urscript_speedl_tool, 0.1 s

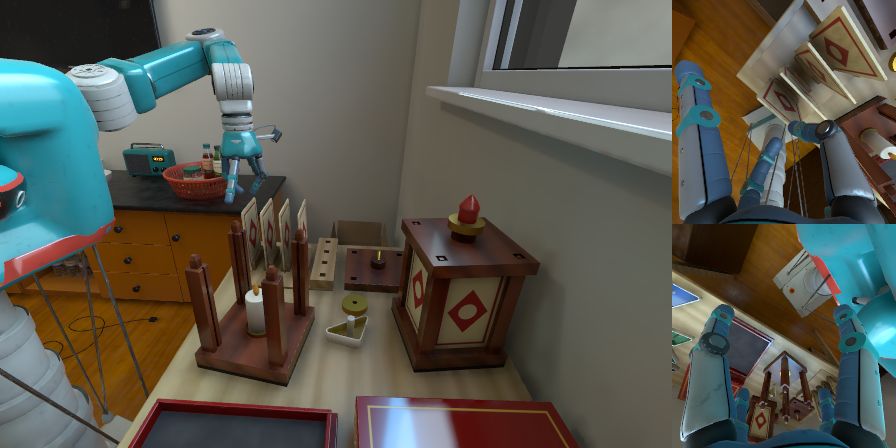R -376 85 255, 0 100 0, 25 0 97, 126, tips 0 -73 123, 72 0 123, 0 72 123, -72 0 123. L -193 237 661, 2 100 0, 100 -2 -6, 13, tips 0 15 123, 95 0 110, 0 -11 122, -97 0 108. Base. Camera 427, 1 43 90, 100 -2 0

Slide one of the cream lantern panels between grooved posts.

speedl(in_tool([0.000, 0.000, 0.000, 0.00, 0.00, 0.00]), a=5) # right
rq_move(0) # right
set_thumb([0.000, 0.000, 0.000]) # right
set_index([0.000, 0.000, 0.000]) # right
set_middle([0.000, 0.000, 0.000]) # right
set_ring([0.000, 0.000, 0.000]) # right
speedl(in_tool([0.000, 0.000, 0.000, 0.00, 0.00, 0.00]), a=5) # left
rq_move(243) # left
set_thumb([0.000, 0.085, 0.054]) # left
set_index([0.025, 0.000, -0.025]) # left
set_middle([0.000, -0.135, 0.075]) # left
set_ring([-0.040, 0.000, -0.039]) # left
set_base([0.000, 0.000, 0.00])
